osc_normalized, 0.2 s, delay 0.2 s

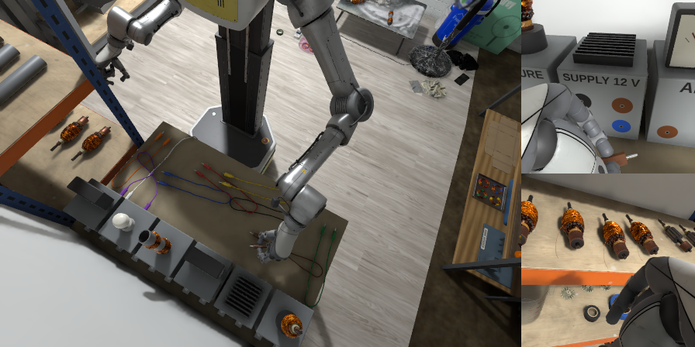R 327 -328 847, 12 17 -98, 82 -57 0, 13, tips 16 30 122, 18 72 124, 7 47 80, -11 44 71. L 609 484 874, 19 -49 -85, -89 -45 6, 0, tips 18 -40 122, 19 -62 123, 7 -49 67, -11 -47 60. Base. Camera 739 485 1720, -38 -13 -92, -49 87 8

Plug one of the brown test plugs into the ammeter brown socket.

[0.000, 0.000, 0.000, 0.000, 0.000, 0.000, 0.74, 0.000, 0.000, 0.000, 0.000, 0.000, 0.000, 0.000, 0.000, 0.000, 0.000, 0.000, 0.000, 0.005, -0.089, 0.000, 0.016, -0.014, 0.353, 1.00, 0.000, -0.013, -0.007, 0.000, 0.013, -0.007, 0.000, 0.000, 0.000, 0.000, 0.000, 0.000, 0.000, 0.000, 0.000]
